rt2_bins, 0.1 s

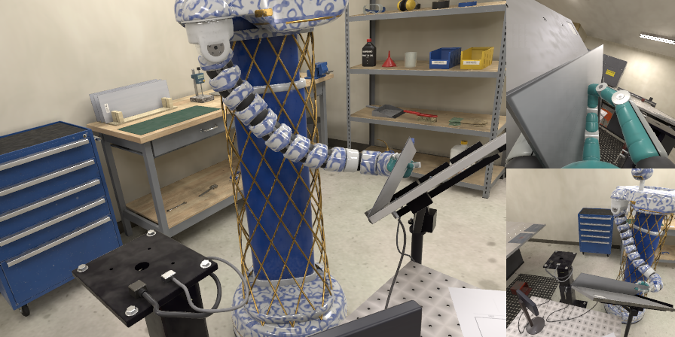R 460 380 109, 91 -21 37, -20 -98 -7, 0, tips 0 -11 146, 7 -2 146, -1 4 144. Camera 1598 -69 613, -93 -2 -37, 2 99 -11

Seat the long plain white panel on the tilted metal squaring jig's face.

0 128 127 128 129 129 129 191 128 129 128 128 128 128 128 128 128
